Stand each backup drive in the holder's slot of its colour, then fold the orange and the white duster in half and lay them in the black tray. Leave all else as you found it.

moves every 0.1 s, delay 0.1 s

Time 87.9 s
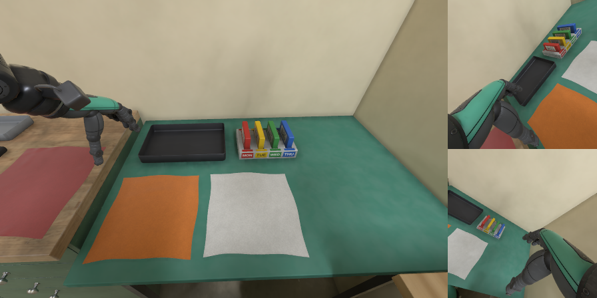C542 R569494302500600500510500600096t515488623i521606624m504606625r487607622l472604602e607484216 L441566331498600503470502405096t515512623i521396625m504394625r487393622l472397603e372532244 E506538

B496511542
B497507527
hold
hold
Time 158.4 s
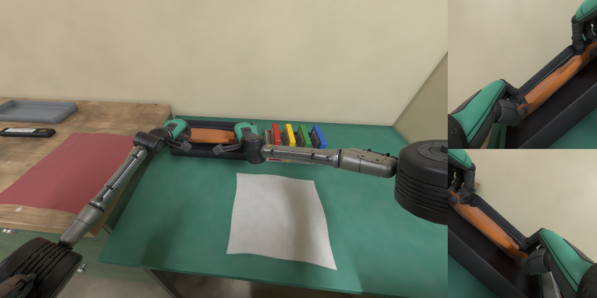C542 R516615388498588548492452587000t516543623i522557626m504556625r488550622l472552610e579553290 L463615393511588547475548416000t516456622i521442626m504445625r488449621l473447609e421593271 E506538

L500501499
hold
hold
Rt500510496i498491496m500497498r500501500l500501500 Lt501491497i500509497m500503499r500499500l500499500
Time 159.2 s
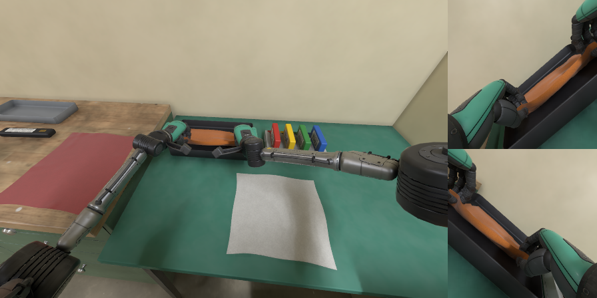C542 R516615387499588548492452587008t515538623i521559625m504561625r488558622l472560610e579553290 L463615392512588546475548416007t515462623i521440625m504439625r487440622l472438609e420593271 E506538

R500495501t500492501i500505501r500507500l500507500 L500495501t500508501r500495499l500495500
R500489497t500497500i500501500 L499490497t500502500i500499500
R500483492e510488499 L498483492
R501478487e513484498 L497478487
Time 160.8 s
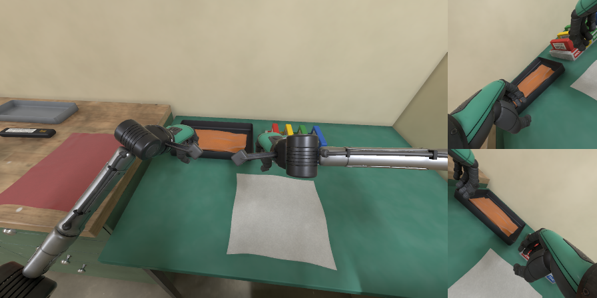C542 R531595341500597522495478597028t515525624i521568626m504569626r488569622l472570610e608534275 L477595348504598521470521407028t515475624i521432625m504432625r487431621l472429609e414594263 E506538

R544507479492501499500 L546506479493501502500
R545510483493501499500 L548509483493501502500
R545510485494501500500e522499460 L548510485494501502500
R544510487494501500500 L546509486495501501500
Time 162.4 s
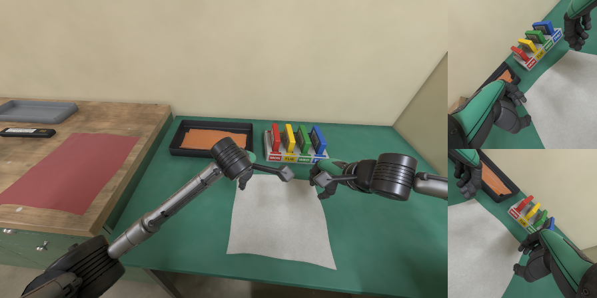C542 R568609328502600504496496600028t515525624i521568626m504569626r488569622l472570610e627536243 L515609335499600503469503405028t515475624i521432625m504432625r487431621l472429609e440596274 E506538

R501523506 L501524504
R500517502 L501517501
R500513500500499500500 L500513500
R499511499e498500505 L499511500
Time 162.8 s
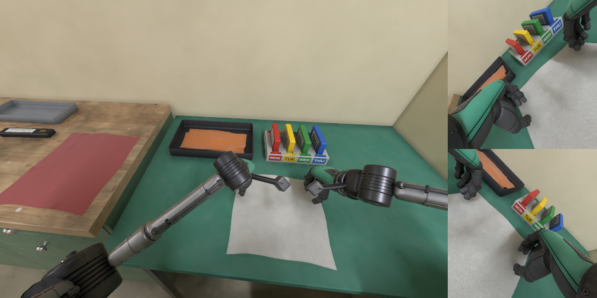C542 R568619330502600504494496600028t515525624i521568626m504569626r488569622l472570610e625539247 L516619337499600503470502405028t515475624i521432625m504432625r487431621l472429609e439598271 E506538

R500506500 L499506500
L500502500
R500502500
hold
Rt501501500
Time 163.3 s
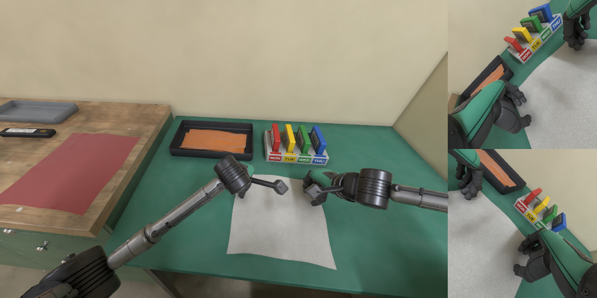C542 R568621331502600504494496600029t515524624i521568626m504569626r488569622l472570610e625539249 L516621337499600503470503405028t515475624i521432625m504432625r487431621l472429609e438598270 E506538

hold
hold
Rt501502500 L500501501
Lt501500501
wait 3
L500502500
L500503500
R500502499t502502500 L500503499
R500502497 L500503498t501500500
R500502495 L499503496
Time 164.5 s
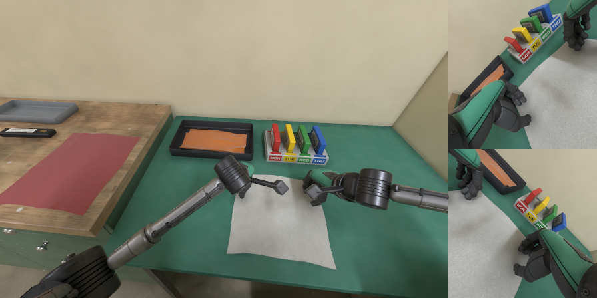C542 R568621330502600504494496600028t515526624i521568626m504569626r488569622l472570610e625539249 L516621337499600503470503405027t514474625i521432625m504432625r487431621l472429609e438598270 E506538

R499502494 L499502494
R499502493 L499502493t502503500
R498501492t502497501 L499502492
R498501491t502494502 L499502491t501506501
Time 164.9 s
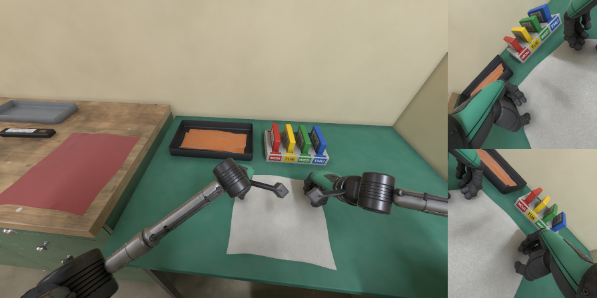C542 R568621328502600504494496600023t515531623i521568626m504569626r488569622l472570610e625540247 L515621334499600503470503405024t515471624i521432625m504432625r487431621l472429609e438599269 E506538

R499501491t502493502 L499502491t501506501
R499501491t501492502 L499502492500500500500t501507501
R499501491t501491501 L499502492t500508501
R499501492t500491501 L499502492
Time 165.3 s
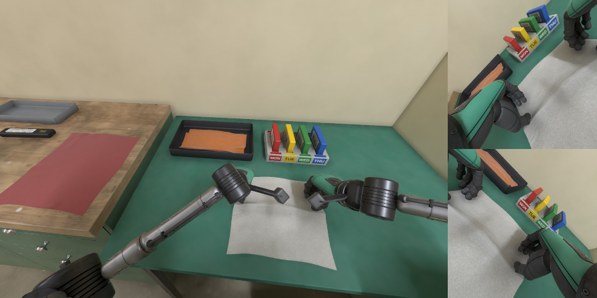C542 R568621325502600504494496600024t516530624i521568626m504569626r488569622l472570610e626540245 L515621332499600504470503405025t516472624i521432625m504432625r487431621l472429609e437600267 E506538

R499502494t500491501 L500502493t500509501
R500502496t500492501
R500502497t500492501 Lt500509502
hold
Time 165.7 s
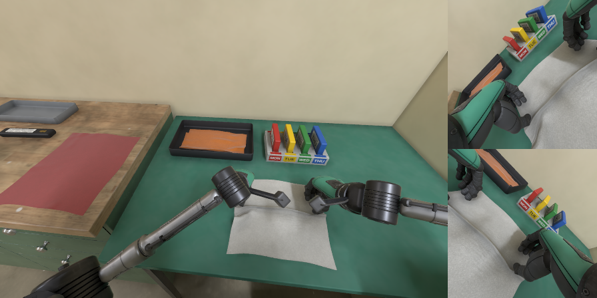C542 R567621324502600504494496600028t516526624i521568626m504569626r488569622l472570610e627540244 L515621330499600504470503405027t515473624i521432625m504432625r487431621l472429609e436600266 E506538

Rt499492501
L499502498
R500498498 L499499498t500509501
R501492499 L499492499
R501485499t499496500 L500486499
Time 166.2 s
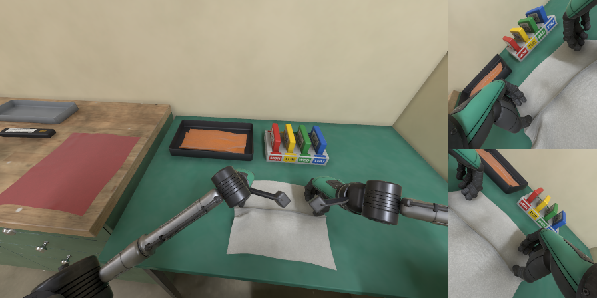C542 R567619323502600504494496600034t515519625i521568626m504569626r488569622l472570610e627540243 L515620329499600503470503405033t515480625i521432625m504432625r487431621l472429609e436600267 E506538

R500482497t500504500 L500483497t500498500
R498487490t500506499 L499487490499500500500t500494499
R497494483499501500500t500506499 L498494483t500493499e496501497
R497499479498501500500 L498499479499500500500e494502494
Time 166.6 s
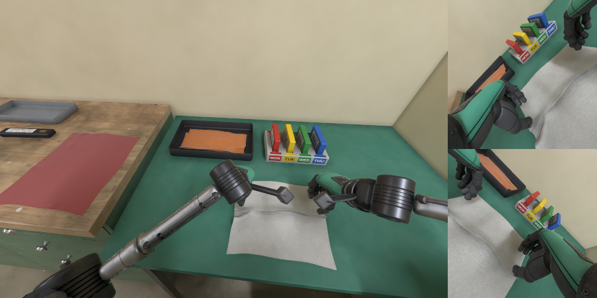C542 R567614320502600504494496600031t515523625i521568626m504569626r488569622l472570610e628539240 L515615327499600503470502405031t515478625i521432625m504432625r487431621l472429609e437600267 E506538

R498501480498500500500 L497501480
R498501485 L498501485499500500500
R499501493
hold
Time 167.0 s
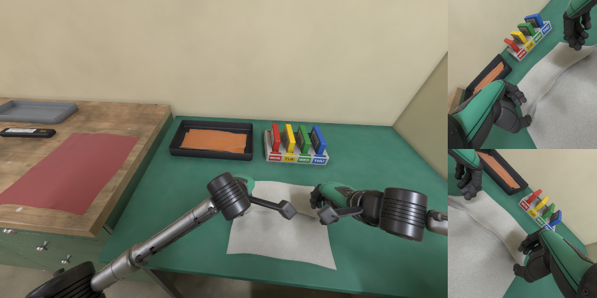C542 R566615313502600502494498600029t515525624i521568626m504569626r488569622l472570610e629539235 L514615319499600502470501405028t515475624i521432625m504432625r487431621l472429609e434601264 E506538

hold
hold
R501504501 L505505498
R502509502 L510509496
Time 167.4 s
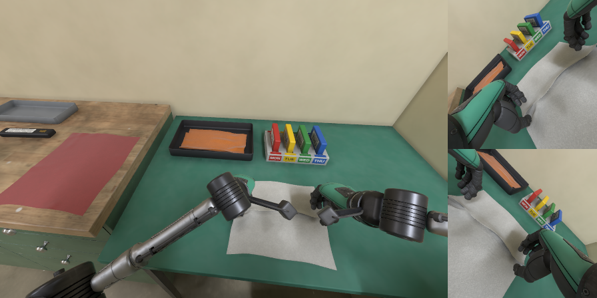C542 R566615313502600502494498600029t515525624i521568626m504569626r488569622l472570610e629539235 L514616319499600502470501405028t515475624i521432625m504432625r487431621l472429609e434601264 E506538

R502511502 L508510496
R501510501 L504510498
R500509500 L501510499
R499508500 L500509499
